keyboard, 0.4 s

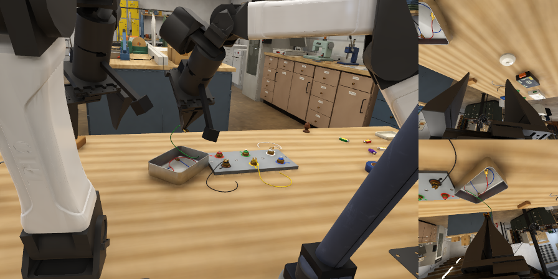R -44 202 619, -35 74 57, -85 0 -52, 2. L -198 181 509, -29 91 31, -69 3 -72, 75. Camera 338, 2 35 94, 100 -6 0

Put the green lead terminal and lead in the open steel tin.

R> a12 f74 w9 k5 l4 x2
